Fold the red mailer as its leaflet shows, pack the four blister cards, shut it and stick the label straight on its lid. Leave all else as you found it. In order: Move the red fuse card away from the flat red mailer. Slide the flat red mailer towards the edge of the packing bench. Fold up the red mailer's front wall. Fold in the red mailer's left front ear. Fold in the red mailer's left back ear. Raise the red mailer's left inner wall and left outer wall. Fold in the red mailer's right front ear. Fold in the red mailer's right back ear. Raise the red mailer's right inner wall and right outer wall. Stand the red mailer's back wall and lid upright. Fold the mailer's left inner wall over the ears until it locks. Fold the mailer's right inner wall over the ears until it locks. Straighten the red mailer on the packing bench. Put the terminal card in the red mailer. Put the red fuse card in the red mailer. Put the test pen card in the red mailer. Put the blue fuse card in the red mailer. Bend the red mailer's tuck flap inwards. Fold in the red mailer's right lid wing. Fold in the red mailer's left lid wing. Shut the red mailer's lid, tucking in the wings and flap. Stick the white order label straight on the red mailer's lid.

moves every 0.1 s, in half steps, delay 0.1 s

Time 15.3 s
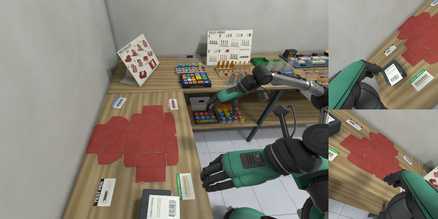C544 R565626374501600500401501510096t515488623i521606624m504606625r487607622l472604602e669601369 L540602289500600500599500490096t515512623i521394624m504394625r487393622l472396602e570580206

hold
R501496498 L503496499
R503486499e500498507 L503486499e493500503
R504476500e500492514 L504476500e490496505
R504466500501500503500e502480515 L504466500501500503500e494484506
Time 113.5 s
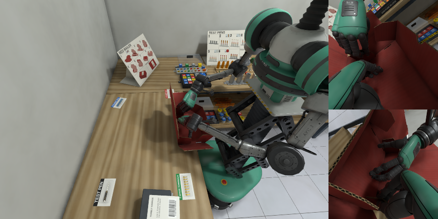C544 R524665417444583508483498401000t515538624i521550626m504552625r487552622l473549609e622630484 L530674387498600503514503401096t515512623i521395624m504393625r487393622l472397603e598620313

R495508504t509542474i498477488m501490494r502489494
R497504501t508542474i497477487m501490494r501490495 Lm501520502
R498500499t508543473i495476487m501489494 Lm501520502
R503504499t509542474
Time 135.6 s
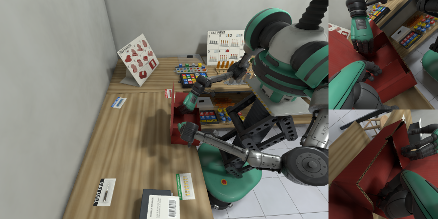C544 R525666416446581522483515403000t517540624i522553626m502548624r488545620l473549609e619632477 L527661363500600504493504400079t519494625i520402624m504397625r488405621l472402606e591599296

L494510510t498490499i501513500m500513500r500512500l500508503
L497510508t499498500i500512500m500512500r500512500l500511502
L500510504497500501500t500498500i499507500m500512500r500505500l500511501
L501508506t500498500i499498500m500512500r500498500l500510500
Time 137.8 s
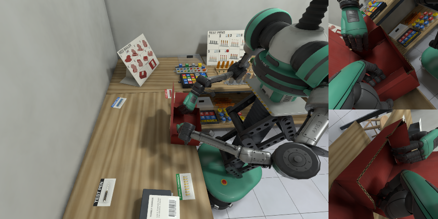C544 R525666416446581522483515403000t517540624i522552626m502548624r488545620l473549609e619632477 L526668368500600501491501400045t515479624i521419625m504418625r488420622l472420609e588601300

L500502496
Rt501541474
hold
Lt500499501i500502500m500503500r500507500
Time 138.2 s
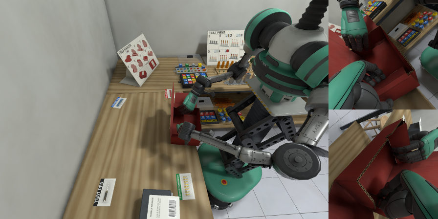C544 R525666416446581522483515403000t516540624i522552626m502549624r488545620l473549609e619632477 L526668367500600501491501400045t515479624i521419625m504418625r488420622l472420609e588601300

Li501512501m500512501r498511501
Lt500498501r497509502
Lt501497500r496509502
Lt501493500m500505500r498510501
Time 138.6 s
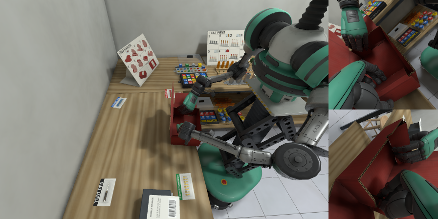C544 R525666416446581522483515403000t516540624i522552626m502549624r488546621l473549609e619632477 L526668367500600500491500400042t515481625i521425627m504424627r485427624l472421609e588601300

Lt502489499i500505499r500511500
Lt502486498r501511499
Lt503483496i500506499r501511498
hold
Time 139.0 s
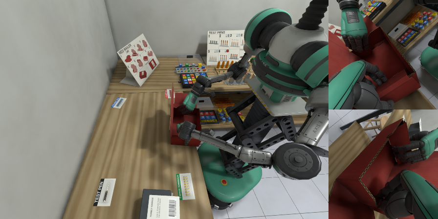C544 R525666416446581522483515403000t516540624i522552626m502549624r488546621l473549609e619632477 L526668367499600501490501400040t515481625i522426626m504425627r484428626l471421610e588601300

hold
Lt500497499
Rm503489493 Lt500495499
Lt501492499
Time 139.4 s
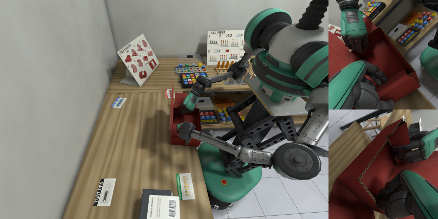C544 R525666416446581522483515403000t516540624i522552626m503549624r488546621l473549609e619632477 L526668368500600501490501400040t515482625i522427626m504426627r483429625l471421610e588601300

Lt501488499i500506500m500505500
Rm500490494 L499510494t502484498i500507499m500507499
L499514494t502481497i500508499m500507499r501509498
L499518494
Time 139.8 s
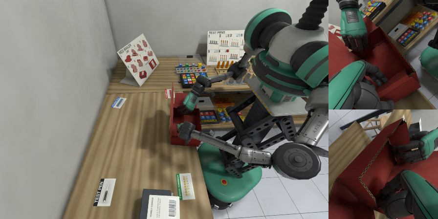C544 R525666416446581522483515403000t516540624i522552626m502549624r488547621l473549609e619632477 L526668367499600501490501400038t515481625i522428627m503427628r484430625l471421610e588601300

Rm503489493 L499522494
L499522494t499496499
Lt500493499
Rm500490494r501494497 Lt500489498
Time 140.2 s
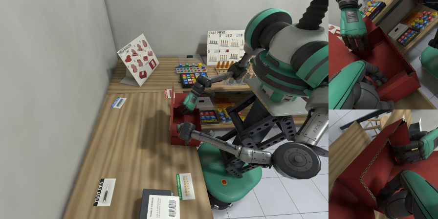C544 R525666416446581522483515403000t516540624i522552626m506550624r488547621l473549609e619632477 L526668368499600501490501400038t515483625i522430626m504429627r484432624l471421610e588602300

Lt500484497
Lt500484498i499503499m500503498r502503498
Lt501477498i499509500m500512499r504516496
hold
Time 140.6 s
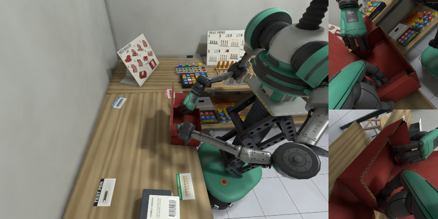C544 R525666416446581522483515403000t516539624i522552626m508550624r487546621l473549609e619632478 L526669368499600501490501400037t515482625i522429626m504429627r485431624l471421610e588602300

Lr503515497
Rt503542474m497488493r502493497
hold
hold
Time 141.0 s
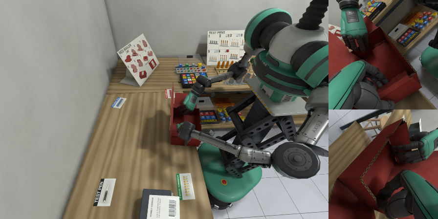C544 R525666416446581522483515403000t516539624i522552626m504550624r487546621l473549609e619632478 L526668368499600501490501401036t516483626i522432628m503431628r486434624l472421610e588602300

Rm501490494
hold
hold
Ri496473486m497488493r502493496
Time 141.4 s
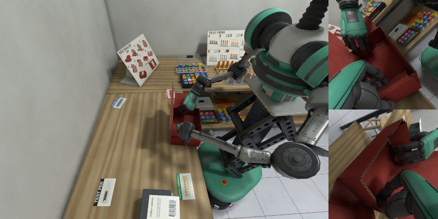C544 R525666416446581522483515403000t516539624i522551626m508550624r487546621l473549609e619632477 L526668368499600501490501401036t516483626i522432628m503431628r486434624l472421610e588602300

hold
hold
Lt500479497i499509498m501509497r501510497
Lt500475496i499513498m501515497r502516494
hold
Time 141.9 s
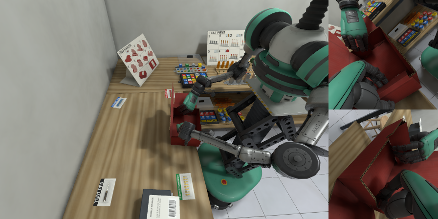C544 R525666416446581522483515403000t516539624i522551626m506550624r487546621l473549609e619632477 L526668368499600501490501401036t516483626i522432628m504431628r486434624l472421610e588602300

Rt504542474r502492495 Lm500514497
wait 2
Ri497474486r503491495
hold
Ri497474486r504490494
hold
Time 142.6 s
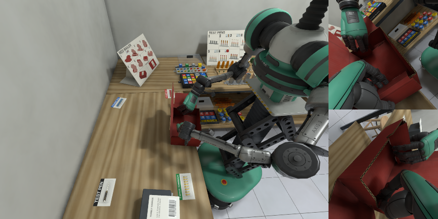C544 R525666416446581522483515403000t516539624i521551626m506549624r486545621l473549609e619632477 L526668368499600501490501401036t515484627i522434628m503433629r487436623l472421609e588602300

Rr503491495
Rt505542473m499488492r497499499
L499522490t500480497i499508498m500509497r501510497
Rm499489493r502492496 L498518492t500493499i500503499m500503499r500504499
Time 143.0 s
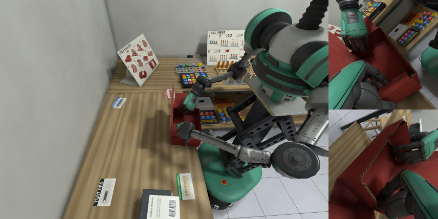C544 R525666416446581522483515403000t516539624i521552626m505549624r488547621l473549609e619632477 L526668368499600501490501401036t515484627i522434628m503433629r487436623l472421609e588602301

Rt505542474m501492496 L499512494t500501500i500499500m500499500r500499500
Rm500491495r501493496 L498506496t500501500i500499500m500499500r500498500l500498500
Rm499488493r500494496 L498500499t500501500i500498500m500498500r500498500
Rm501491495 Lt500502500i500498500m500498500r500498500l500497500
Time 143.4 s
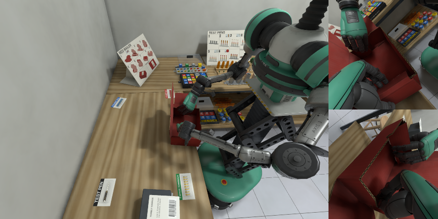C544 R525666416446581522483515403000t516539624i521552626m503549624r488546621l473549609e619632477 L526668368500600500490500400040t515486626i522432628m503431629r487434624l472419610e588602300

Rm502495497r502493496 Lt500503499i500495499m500495499r501494499l500494500
Rt506542474m501492496 Li499489497m501491497r501493498l501492499
Rm500489494 L497500501t500500498i499490496m501490496r501489498l501493499
Rm501491495r500496497 L498492499t500496499i499493497m501494496r500494499l501497500
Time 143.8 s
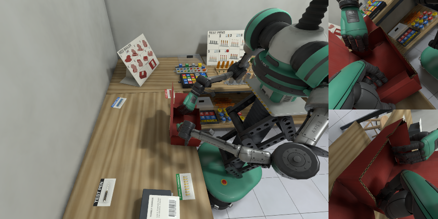C544 R525666416446581522483515403000t516539624i521552626m504550624r489546620l473549609e619632477 L526668368500600500491500400050t515489626i521424626m504424627r487428622l472412609e588602300

L499482497t500494499i500501500l501500500
L499478497t500495500i500504501m500502499r500501500l500501500
Rm499488493 L499478497t500494499i500503501m500498500l500501500
Rm499487492 L499480497t500492499i500503500m500500501l499504499
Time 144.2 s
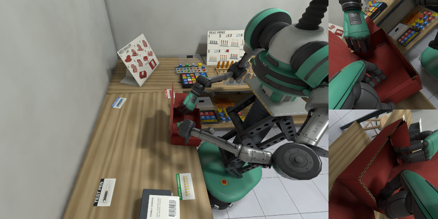C544 R525666416446581522483515403000t517539624i521552626m507550624r488547620l473549609e619632477 L526664368500600500491500400048t515485625i521422625m504420624r487423622l473413610e588600299

L499484497t500491499i500503500m500501501r500502500l499509499
Rt505542473m500490494 L498488499t500492499i500504500
Rm501494496 L500492500i500506499m500503500r500502500l500506499
Rm501495497 Lt500494499i500506499m500503500r500502500
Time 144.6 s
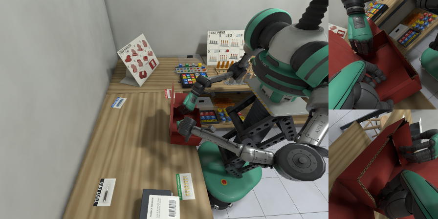C544 R525666416446581522483515403000t517539624i521552626m503549624r489546619l473549609e619632477 L526661367500600500491500400042t515479624i521423625m504421625r488425622l472423609e588599298

L500498500t501492499i500506499m500503500r500502500l500502500
Lt501491499i500506500m500503500r500502500l500502500
Lt501490498i500506500m500503500r500502500
Lt501488498i500506500m500503500r500502500l500503500
